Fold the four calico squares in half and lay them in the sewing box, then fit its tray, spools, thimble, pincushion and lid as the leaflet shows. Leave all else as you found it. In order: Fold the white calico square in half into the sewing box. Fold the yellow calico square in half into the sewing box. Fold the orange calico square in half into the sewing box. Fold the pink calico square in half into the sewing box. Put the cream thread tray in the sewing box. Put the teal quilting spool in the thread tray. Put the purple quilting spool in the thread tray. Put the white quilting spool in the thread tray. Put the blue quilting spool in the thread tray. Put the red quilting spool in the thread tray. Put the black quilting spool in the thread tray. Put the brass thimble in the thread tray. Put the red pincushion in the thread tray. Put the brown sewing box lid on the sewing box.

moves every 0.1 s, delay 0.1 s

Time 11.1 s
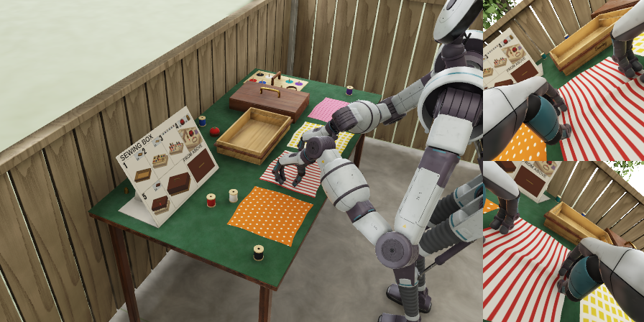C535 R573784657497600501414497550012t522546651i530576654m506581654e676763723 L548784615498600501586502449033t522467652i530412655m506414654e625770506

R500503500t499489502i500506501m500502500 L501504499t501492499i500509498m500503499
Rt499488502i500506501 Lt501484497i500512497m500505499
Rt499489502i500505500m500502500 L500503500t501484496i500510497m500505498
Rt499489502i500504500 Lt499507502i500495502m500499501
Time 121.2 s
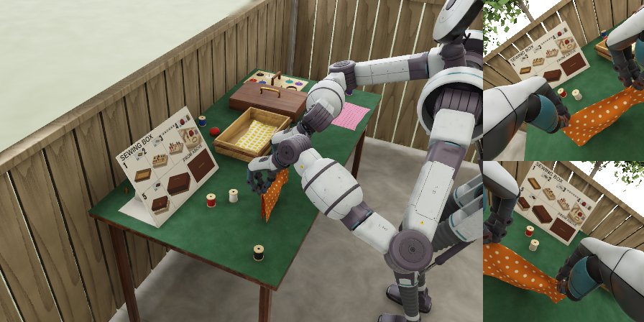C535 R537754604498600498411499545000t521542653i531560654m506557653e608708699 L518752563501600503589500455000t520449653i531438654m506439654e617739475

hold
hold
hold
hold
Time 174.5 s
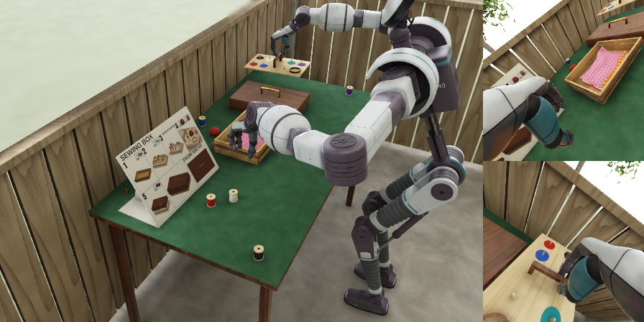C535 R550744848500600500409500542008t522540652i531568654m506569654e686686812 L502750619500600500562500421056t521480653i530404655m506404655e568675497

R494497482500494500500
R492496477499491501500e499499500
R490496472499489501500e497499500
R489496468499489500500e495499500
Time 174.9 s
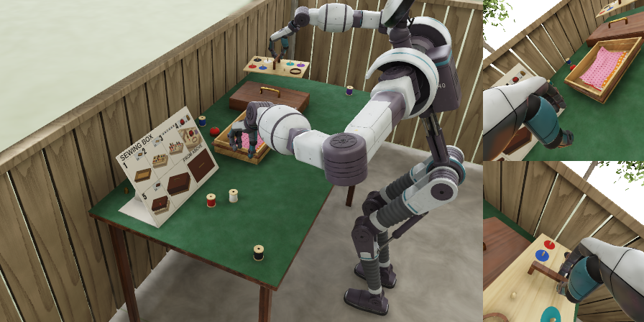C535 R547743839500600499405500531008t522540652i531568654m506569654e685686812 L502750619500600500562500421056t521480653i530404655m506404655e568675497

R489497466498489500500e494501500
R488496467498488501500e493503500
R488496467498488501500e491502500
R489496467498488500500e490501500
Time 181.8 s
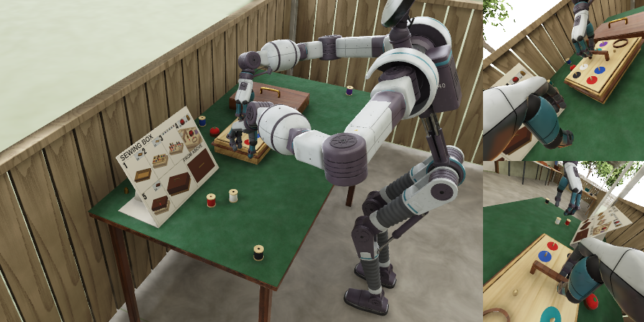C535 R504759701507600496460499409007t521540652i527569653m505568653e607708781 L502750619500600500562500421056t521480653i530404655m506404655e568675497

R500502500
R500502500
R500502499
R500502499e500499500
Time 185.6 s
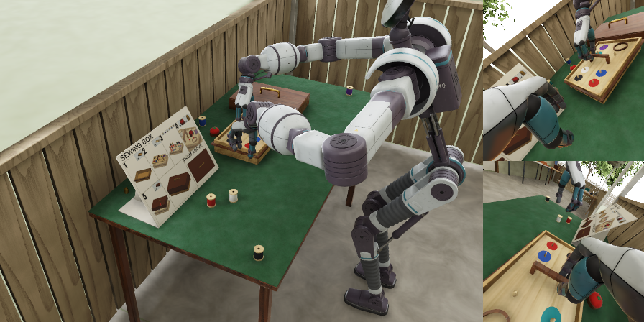C535 R504764701507600496459499409010t520539652i527570654m506569654e607710780 L502750619500600500562500421056t521480653i530404655m506404655e568675497

Rt500500499i500501500
Rt500497500i499503500m500504500
Rt501493500i500510500m500512500
Rt501492501i502511500m500512500
Rt501496501m500508501
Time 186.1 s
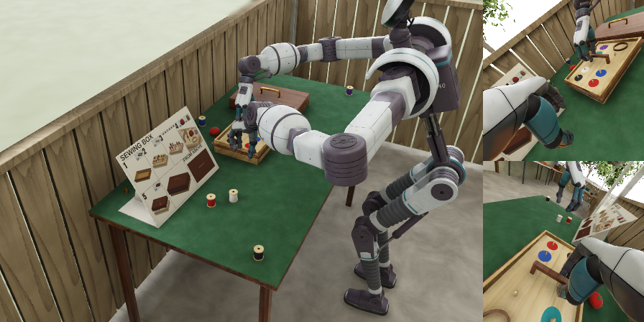C535 R504764701507600496460499409019t520535652i526575654m506575654e607710780 L502750619500600500562500421056t521480653i530404655m506404655e568675497

Rt500500501i502503501
hold
R500498500t501500500i501502500m500502500
R500493500t500499500i501502500
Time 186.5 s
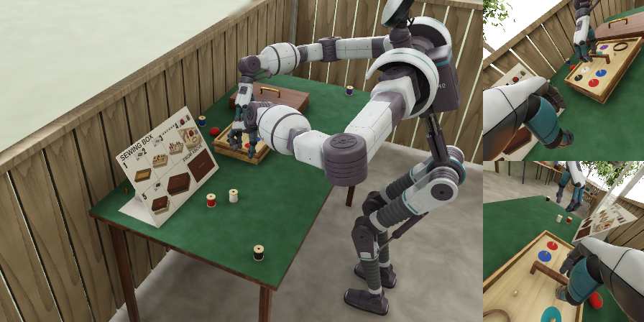C535 R504764701507600496460499409031t521532653i529583655m506583655e607710780 L502750619500600500562500421056t521480653i530404655m506404655e568675497

R500488500t500499500
R500485500t500498500i500502500m500502500
R500485500t500498500i500502500m500502500
R500485500t500497500i500503500m500503500
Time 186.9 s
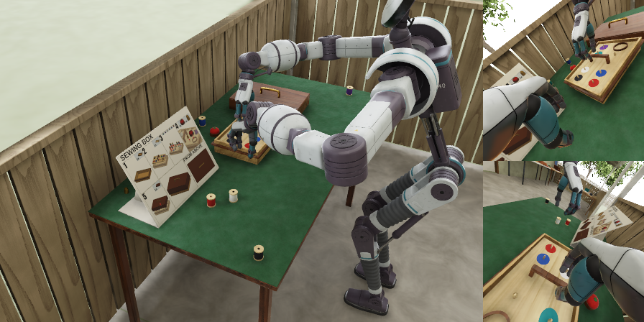C535 R504759701507600496459499409035t521530653i530585655m505586654e607708781 L502750619500600500562500421056t521480653i530404655m506404655e568675497

R501487500
R500493500
R500498500
hold
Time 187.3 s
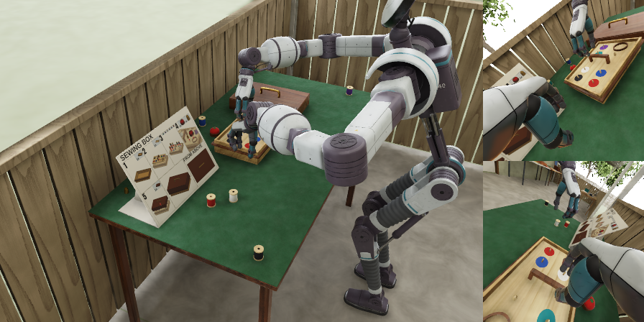C535 R505754701507600496460499409039t521528653i530588655m505588654e607706781 L502750619500600500562500421056t521480653i530404655m506404655e568675497

hold
R503498505500501501500t500498500i500502500m500502500 L501500502500499500500t501502500i500499500m500499500
R507496511500503501500t500494500i500506500m500505500 L501499505500498500500
R512494520501506501500t500491500i500508500m500508500e520493518 L502499509500497500500t500501500
R517492526501509501500i500507500e527491523 L503499512500496500500
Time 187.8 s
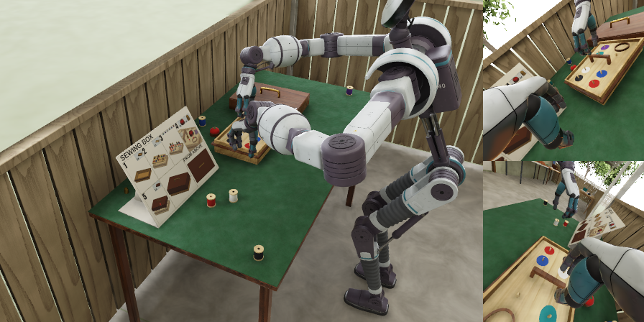C535 R507753704506600496457499410047t521524653i530592655m505592655e609706783 L502750620500600500563500423058t522481653i530403655m506403655e567675497

R521490532501511501500e535491526 L503498515500494500500
R525490534501512502500e541492527 L502498518500493501500
R526490535501512502500e543491526 L501498520500494501500
R527492535501512501500e543491523 L501499520500494500500
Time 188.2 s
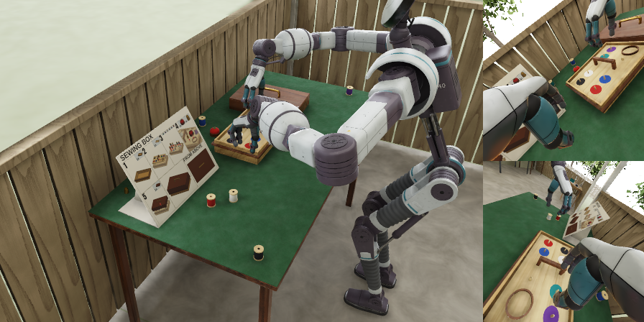C535 R516749718503600498442500418057t521519653i530597655m505597655e623702794 L503749627500600500570500429058t521481653i530403655m506403655e563677501

R527493534501513501500e544491521 L500499520500493500500
R528495533501513502500 L500499521499493500500
R529498532501512501500 L500499522499493500500
R529499532501512501500 L499498524500492501500
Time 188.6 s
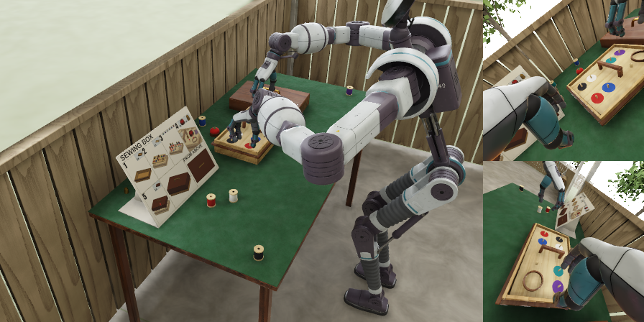C535 R528746733500600499427499431057t521519653i530597655m505597655e643699804 L503748636500600500577500436058t521481653i530403655m506403655e555681507

R530500531501512500500 L497499526500491501500
R532500530500511499500e544489511 L495499529500490500500
R533500529500511500500e546487509 L493499531500489500500
R533500529500512500500 L491498533500489500500
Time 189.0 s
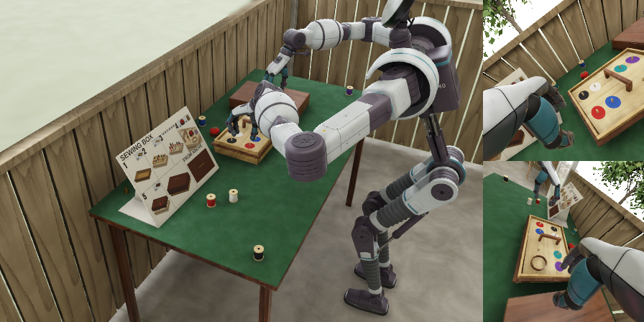C535 R541746747499600500416499445057t521519653i530597655m505597655e663695809 L502748647500600501585500448058t521481653i530403655m506403655e545687517

R535500528500512499500 L489498533499489501500
R536501527500511499500 L489499532499490500500e474510539
R536501526500511500500 L486500529500490500500e478508537
R536500526500512500500 L484499526500489501500e480507536
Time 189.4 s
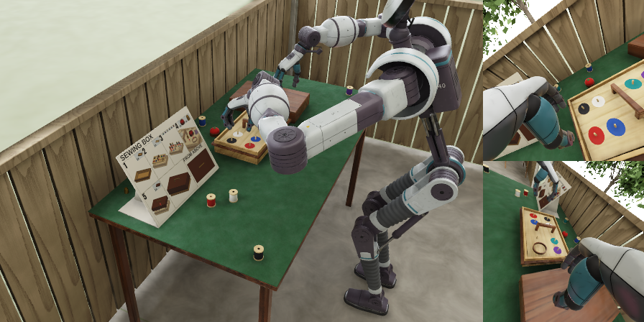C535 R557746759500600500408499461057t521519653i530597655m505597655e683690811 L497747661501600500593499462058t521481653i530403655m506403655e533692533

R536500526500512500500 L483500522500489501500
R536500526500511500500 L482500519499489501500
R535500526500511500500 L479500517499490500500
R536502525500511499500 L477501516500490500500
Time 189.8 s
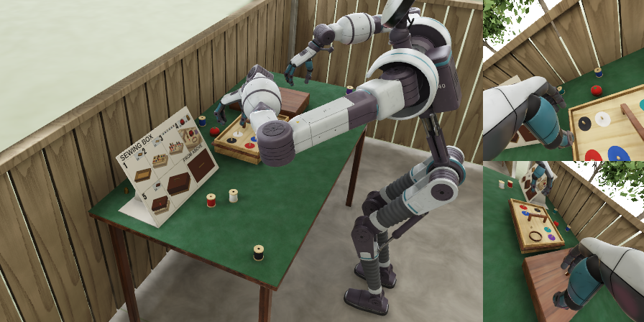C535 R572746770499600500403499477057t521519653i530597655m505597655e704684810 L489747671500600500598500479058t521481653i530403655m506403655e526695547

R537503525500511499500 L475502515500489501500
R537503524500511500500 L474502515500489501500e491503527
R537503524500512500500 L473502515500490501500e491500527
R538504523500512500500 L473502515500490501500e492501528
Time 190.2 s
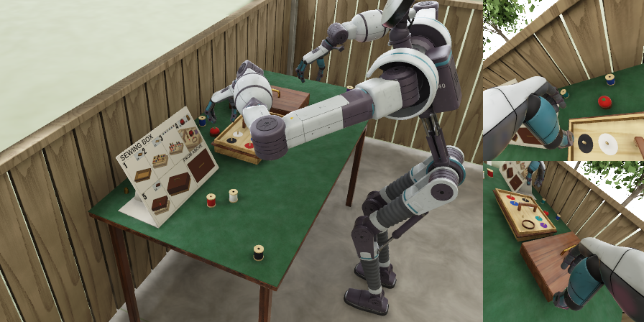C535 R588747781499600500400499494057t521519653i530597655m505597655e723675805 L478748677501600500600499494058t521481653i530403655m506403655e521697559

R538505523500511499500 L472505514499489500500e492503528
R538504523500511499500 L471504514500489501500e493503528
R538506523500511500500 L471505513500490501500e494503527
R537505523500511500500 L471503511500490501500e495501527
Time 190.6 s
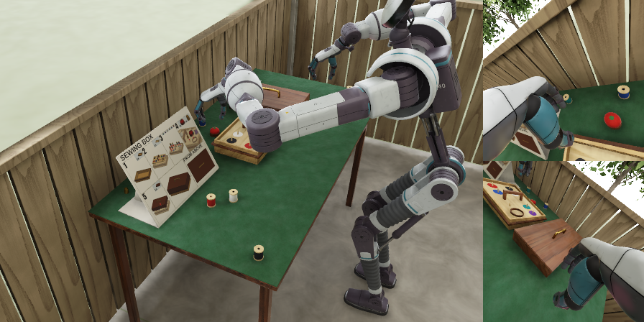C535 R604750791500600500401500512057t521519653i530597655m505597655e739665797 L465750684501600500599499511058t521481653i530403655m506403655e518698572

R538506522500511500500e528484479 L471504509500491501500
R538507522500511500500 L471505507500492501500
R541508522500510500500 L470507502500494501500
R542509522500508499500 L468508496500495501500
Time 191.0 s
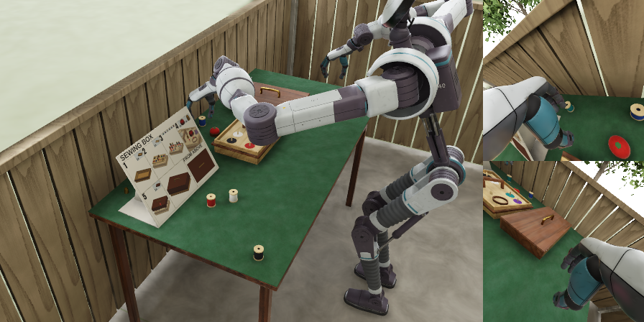C535 R621752801499600500404499528057t521519653i530597655m505597655e752657788 L453751687501600500597499523058t521481653i530403655m506403655e516699583

R542510521500508499500e520485479 L466511490500496501500
R540512521500508500500e519489480 L466513487500497501500
R534515519500508500500 L468516486500497501500
R529518516500508500500 L471518487500497501500
